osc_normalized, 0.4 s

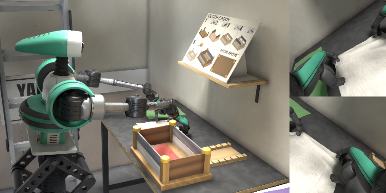R 674 44 819, -8 12 -99, 100 0 -8, 58, tips 15 10 124, 24 83 125, 6 83 125, -10 40 66, -21 39 59. L 672 238 819, -8 -11 -99, -100 2 8, 59, tips 15 -11 124, 24 -83 125, 6 -86 125, -10 -41 66, -22 -39 59. Base. Camera -191 -1497 1660, 37 87 -34, 92 -39 2

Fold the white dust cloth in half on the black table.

[0.011, -0.002, 0.008, -0.009, -0.002, -0.003, -0.81, -0.001, -0.081, 0.000, 0.000, 0.074, -0.001, -0.004, 0.111, -0.022, 0.000, 0.000, 0.000, 0.000, 0.000, 0.000, 0.010, 0.000, -0.009, 0.000, 0.000, 0.000, -0.79, -0.001, 0.084, -0.004, 0.000, -0.090, 0.000, 0.001, -0.099, -0.010, 0.000, 0.000, 0.000, 0.000, 0.000, 0.000, 0.000, 0.000, 0.000]
